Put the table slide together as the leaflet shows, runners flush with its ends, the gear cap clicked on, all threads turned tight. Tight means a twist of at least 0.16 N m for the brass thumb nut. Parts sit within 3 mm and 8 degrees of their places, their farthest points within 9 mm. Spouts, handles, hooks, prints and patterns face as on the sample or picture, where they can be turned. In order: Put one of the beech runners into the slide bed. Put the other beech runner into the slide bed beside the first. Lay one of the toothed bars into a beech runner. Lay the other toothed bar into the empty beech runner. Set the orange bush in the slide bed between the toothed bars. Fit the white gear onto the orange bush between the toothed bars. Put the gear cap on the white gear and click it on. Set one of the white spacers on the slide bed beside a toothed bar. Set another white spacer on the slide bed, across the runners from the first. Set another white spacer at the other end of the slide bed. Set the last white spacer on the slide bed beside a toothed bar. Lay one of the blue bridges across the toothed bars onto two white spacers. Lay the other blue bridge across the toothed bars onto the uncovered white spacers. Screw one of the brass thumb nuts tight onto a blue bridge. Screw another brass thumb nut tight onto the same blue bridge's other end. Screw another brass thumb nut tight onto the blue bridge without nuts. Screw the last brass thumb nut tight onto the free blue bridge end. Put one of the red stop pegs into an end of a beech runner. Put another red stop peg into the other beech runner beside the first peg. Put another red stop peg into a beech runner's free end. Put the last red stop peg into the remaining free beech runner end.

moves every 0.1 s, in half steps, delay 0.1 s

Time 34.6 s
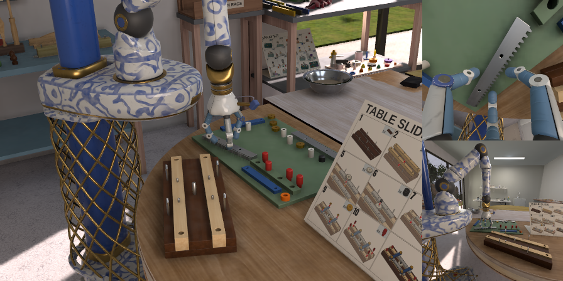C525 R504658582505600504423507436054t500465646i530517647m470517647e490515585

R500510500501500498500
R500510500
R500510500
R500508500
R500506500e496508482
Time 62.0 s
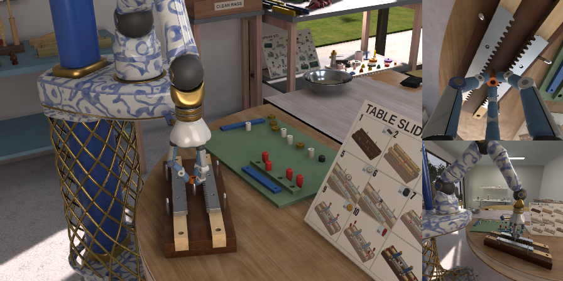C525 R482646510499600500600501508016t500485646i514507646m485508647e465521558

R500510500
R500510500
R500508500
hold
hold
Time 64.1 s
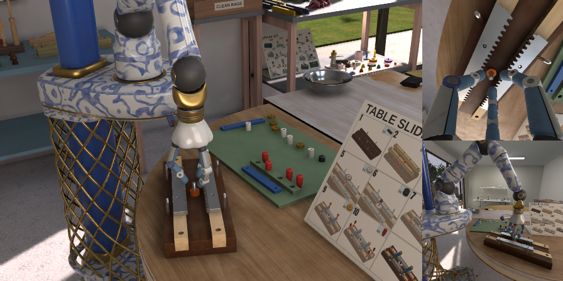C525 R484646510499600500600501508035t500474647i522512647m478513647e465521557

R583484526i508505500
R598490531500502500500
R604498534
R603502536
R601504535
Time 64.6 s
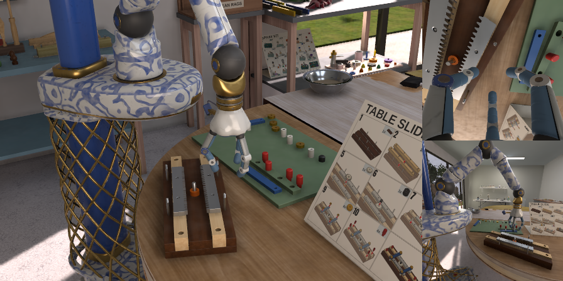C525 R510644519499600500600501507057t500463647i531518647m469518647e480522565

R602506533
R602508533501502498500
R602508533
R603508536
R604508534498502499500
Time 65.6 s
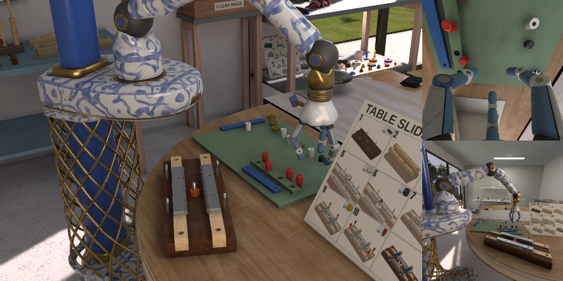C525 R564648536499600500600501505057t500463647i531518647m468518647e507543575

R600514532499502497500
R589516527
R576518522
R553518515
R532516507
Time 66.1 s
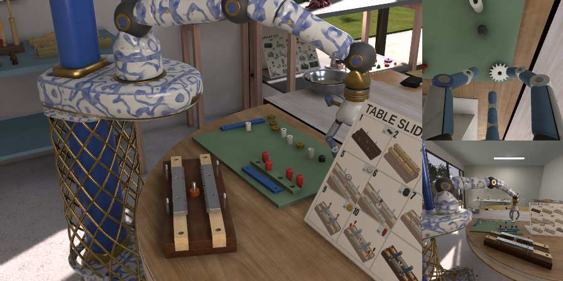C525 R585652543499600500600501504057t500463647i531518647m468518647e516567579

R514508503
R504502500
hold
hold
hold
R499512502
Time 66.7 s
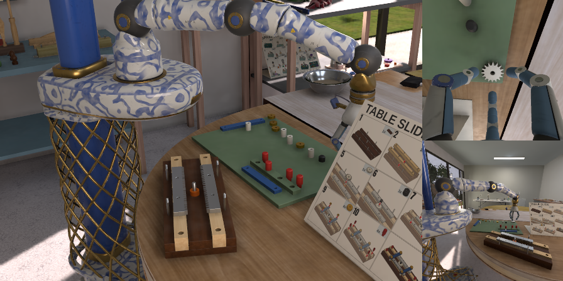C525 R587653543500600500600500504057t500463647i531518647m468518647e517570580

R497526501
R497530501
R500526500
R500520500
R500514500
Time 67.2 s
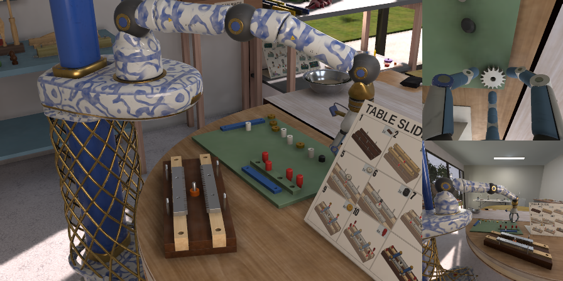C525 R586659544500600500600500504057t500463647i531518647m468518647e517574580

R500506500
hold
hold
Rt500504500i497498500m504498500
Rt500506500i495497500m505497500
Rt500506500m505497500
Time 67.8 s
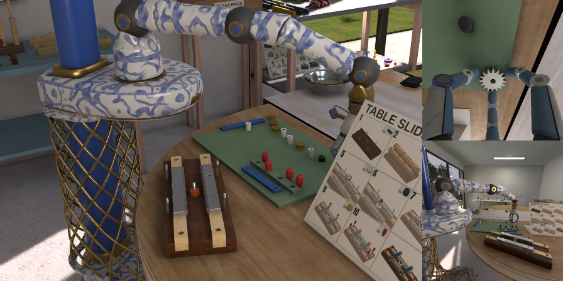C525 R587660543500600500600500504056t500464647i531518647m469517647e517576580

Rt500506500i495497500m505497500
Rt500501500i495497500m503499500
Rt500503499i497498499m505498499
Rt500507497i492495496m510495496
Rt500512495i487493494m515492493
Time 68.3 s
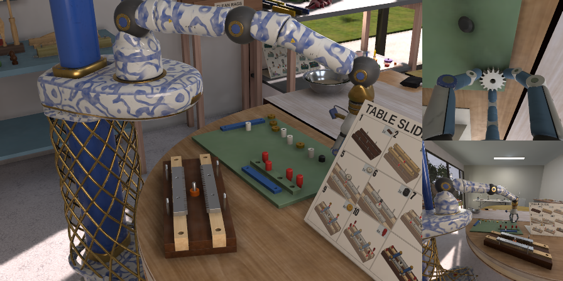C525 R587660543500600500600500504046t500469647i526515647m473515647e517576580

Rt500512496i486492494m516491493
Ri486493495
Ri486494495m514490494
Ri486495495
hold
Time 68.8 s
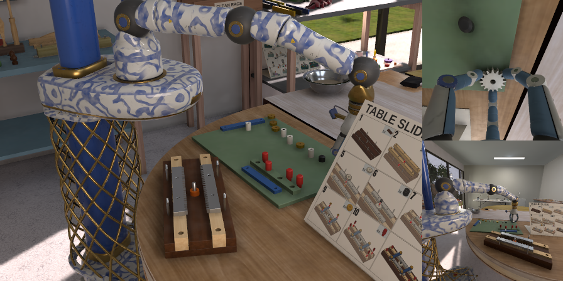C525 R587660544500600500600500504043t500471646i526513646m474515647e517576580

R498498499
R496490498
R490480497
R470468489500502500500
R443462480
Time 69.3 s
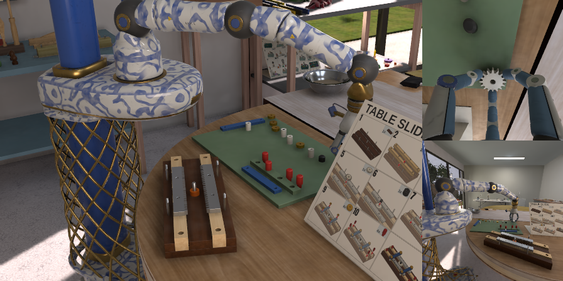C525 R585658543500600500600500504043t500471646i525514646m473515647e517572579

R420462473500502500500i486496495
R404466468
R398472467502502501500
R396476466501502503500
R395478463501504503500
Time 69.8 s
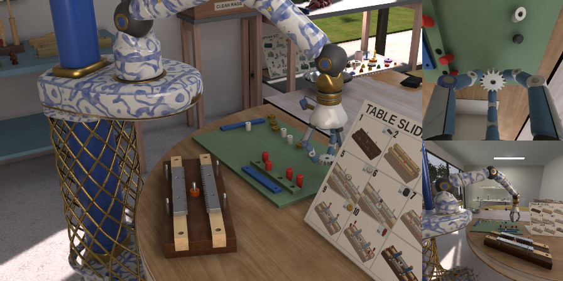C525 R563650535501600500600499502043t500471646i525515646m473515647e508545575

R395480463
R395482463499502502500
R397484464499502502500
R397484464
R398484462502504501500e451466487
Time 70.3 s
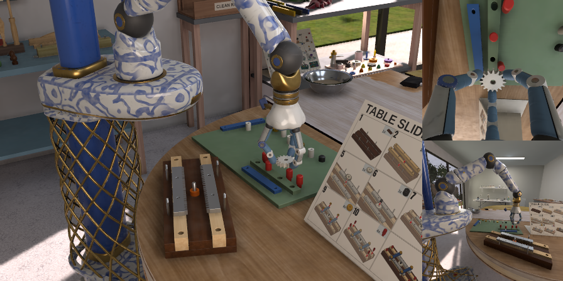C525 R533645525500600499600500499043t500471646i524515646m473515647e491527569

R396482461e451468487
R398484462501504503500e447472485
R398486462e446476482
R396488461499502502500
R397490464500504500500
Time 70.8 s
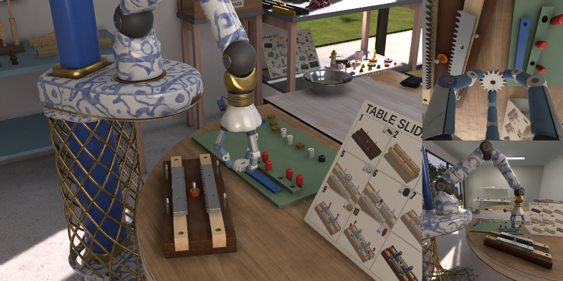C525 R508641516500600500600500497043t500471646i524515646m473515647e480521565

R399494465
R409504468
R423512470499502502500
R449518481
R473520491
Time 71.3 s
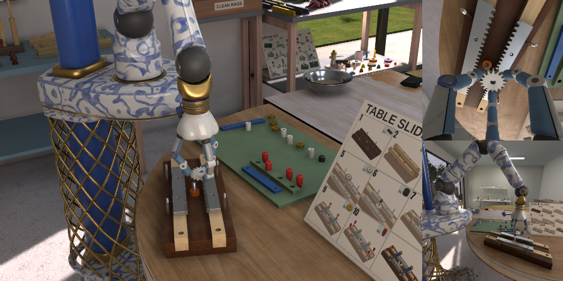C525 R485642508500600500600500494043t500471646i524515646m473515647e467519560

R492514498
hold
hold
hold
R499500502i488495496m516491494
R497502505500498500500
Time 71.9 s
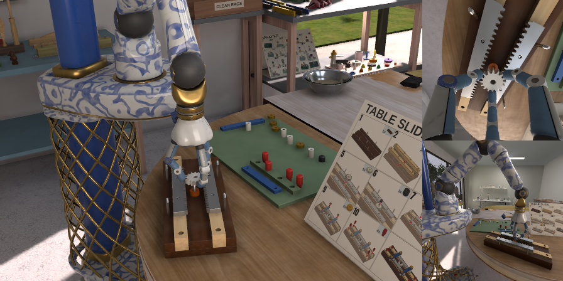C525 R483644507500600500600500494043t500471646i524515646m473515647e466520558

R496502509500496500500
R495504511502494501500
R496504509502494501500
R496506507
R498508504
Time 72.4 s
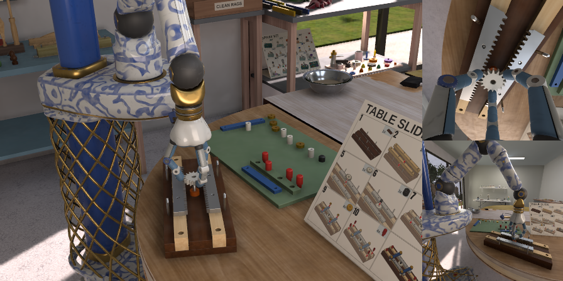C525 R482645510499600500600501498043t500472646i525515646m473515647e465520558

R500510500
R500510500
R500510500
R500510500
R500510500
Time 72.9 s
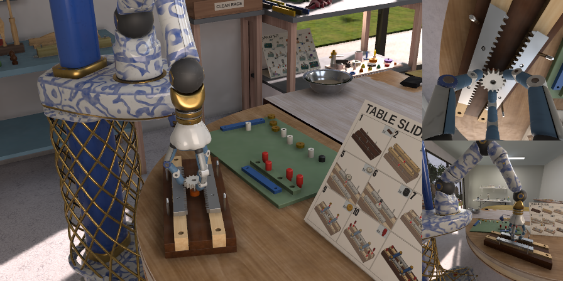C525 R482648510499600500600501498043t500472646i525515646m473515647e466521557

R500510500
hold
R500500500
hold
hold
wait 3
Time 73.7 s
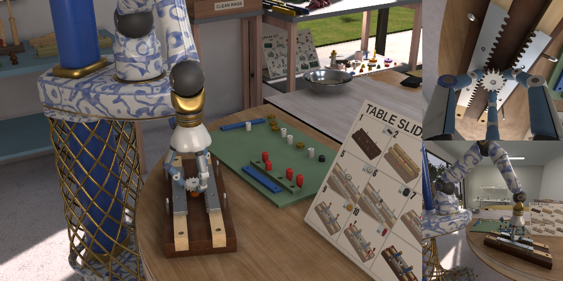C525 R482649510499600501600501498043t500472646i525515646m473515647e466522557

Rt499507498i490496497m514493495
Rt500503499i496499499m505497498
Rt500499500i501500500m499500500
Ri501500500m499500500
Rt500498500i501501500m499500500
Rt500498500i502501500m498501500
Rt500494500i504503500m496502500
Rt500493500i506503500
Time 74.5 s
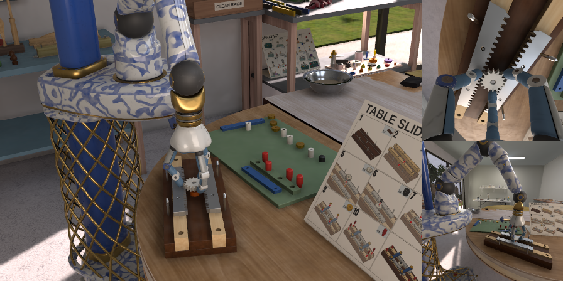C525 R482649510499600501600501498048t500469646i527516646m470517647e466522557

Rt500493501i506503501m499501500
Rt500495501i503501501
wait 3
Rt500499500
R500500500i501500500
R500494500
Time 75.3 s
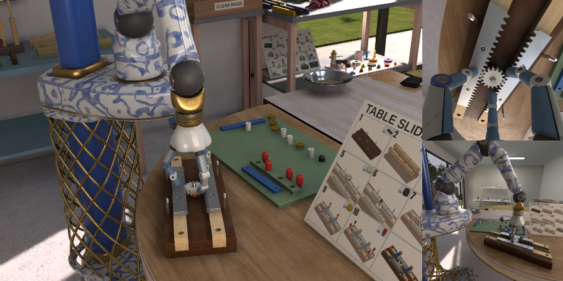C525 R482649510499600501600501498058t500462647i531518647m468518647e466522557

R500486500t500501500
R500478500t500502500
R499476502
R500482500i499500500
hold
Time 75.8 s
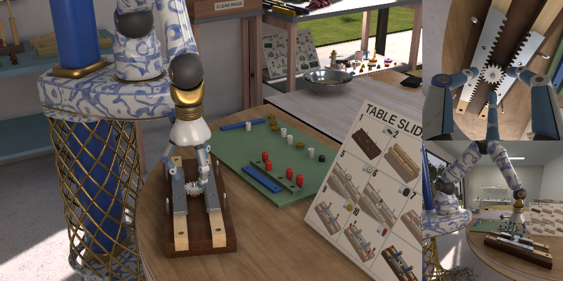C525 R482645510499600500600501498058t500463647i532518647m468518647e465520558

hold
hold
R504494504t500502500i498498500m502499500
R515488510t500508500i493496500m507496500
R537488521t500512500i489494500m511494500
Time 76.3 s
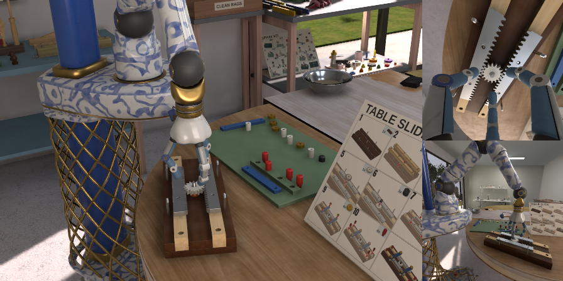C525 R483643511499600500600501498053t500466647i529517647m470517647e466519560

R557492533t500512500i489494500m511494500
R576498545t500502499i497498499m503498499
R588502551500502500500t500506498i493495497m508495497
R592506553t500504500i497498500m504498500
R594506554t500504500i495497499m505497499
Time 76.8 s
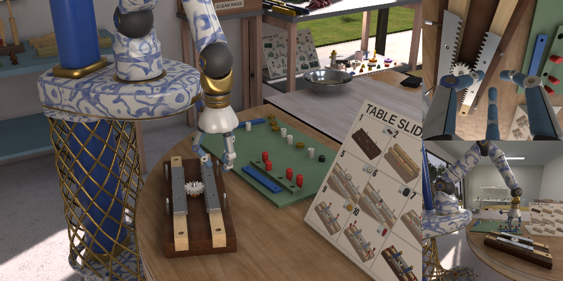C525 R500643520499600500600501497029t500477646i519511645m481511646e474518565

R592508553501502498500t500506498i492496497m508496497
R592508553t500499500i501501500m499500500
R591508555t500502499i498499499m503498499
R594508554500502500500t500498502i504502503m496502503
R592510553t500501500i498499500m501499500
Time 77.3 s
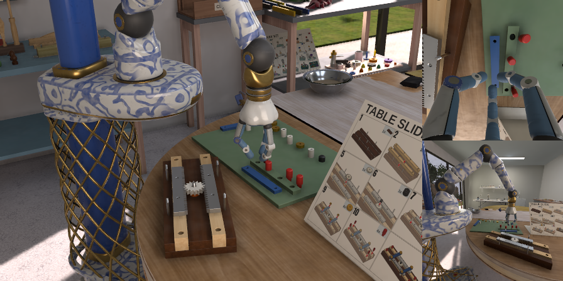C525 R527645535499600500600501496020t500481645i515509645m485509645e490522574

R590510552t500505498i493496497m507496497
R590510552499502497500t500500501i501501501m498501501
R590512552i504502502
R590514552
R590514552
